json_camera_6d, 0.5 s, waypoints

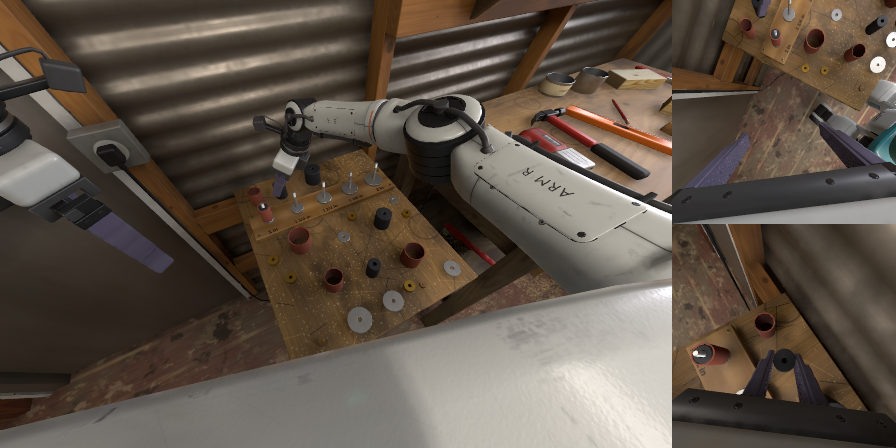R -170 -112 675, -40 45 80, 23 -79 56, 35. L -307 26 332, 0 58 82, 88 39 -27, 128. Base. Head -12 55. Camera 1276, 0 -58 -82
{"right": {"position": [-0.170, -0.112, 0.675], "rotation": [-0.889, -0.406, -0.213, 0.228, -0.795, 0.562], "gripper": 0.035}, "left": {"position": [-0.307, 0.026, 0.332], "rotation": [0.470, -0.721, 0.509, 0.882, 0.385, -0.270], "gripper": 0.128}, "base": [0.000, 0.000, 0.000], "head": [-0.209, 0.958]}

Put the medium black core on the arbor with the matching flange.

{"right": {"position": [-0.133, -0.142, 0.617], "rotation": [-0.863, -0.479, -0.161, 0.327, -0.772, 0.545], "gripper": 0.026}, "left": {"position": [-0.307, 0.026, 0.332], "rotation": [0.470, -0.721, 0.509, 0.882, 0.385, -0.270], "gripper": 0.128}, "base": [0.000, 0.000, 0.000], "head": [-0.211, 0.958]}
